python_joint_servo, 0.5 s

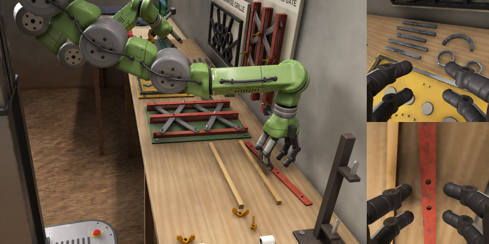R joints 16 46 10 40 140 118 120, 647 -355 884, 0 0 -100, 100 8 0, 35, tips 18 -25 147, 18 26 147, -18 25 147, -18 -26 147. L joints 10 -30 59 97 131 96 -122, 532 361 1041, 62 45 -64, 32 -89 -31, 36, tips 18 26 147, 18 -26 147, -18 -26 147, -18 26 146. Torso joints 741. Base. Camera 131 -1098 1447, 27 84 -46, 96 -28 5
right.servo_j([0.271, 0.796, 0.169, 0.705, 2.450, 2.052, 2.098])
right.gripper.move(0.035)
right.move_thumb(0.018, -0.025, 0.147)
right.move_index(0.018, 0.026, 0.147)
right.move_middle(-0.018, 0.025, 0.147)
right.move_ring(-0.018, -0.026, 0.147)
left.servo_j([0.172, -0.524, 1.037, 1.688, 2.290, 1.667, -2.125])
left.gripper.move(0.036)
left.move_thumb(0.018, 0.026, 0.147)
left.move_index(0.018, -0.026, 0.147)
left.move_middle(-0.018, -0.026, 0.147)
left.move_ring(-0.018, 0.026, 0.146)
torso.move(0.741)
base.move(0.000, 0.000, 0.000)

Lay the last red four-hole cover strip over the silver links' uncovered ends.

right.servo_j([0.270, 0.831, 0.105, 0.668, 2.503, 1.953, 2.152])
right.gripper.move(0.016)
right.move_thumb(0.018, -0.015, 0.147)
right.move_index(0.018, 0.016, 0.147)
right.move_middle(-0.018, 0.016, 0.147)
right.move_ring(-0.018, -0.014, 0.147)
left.move_ring(-0.018, 0.026, 0.147)
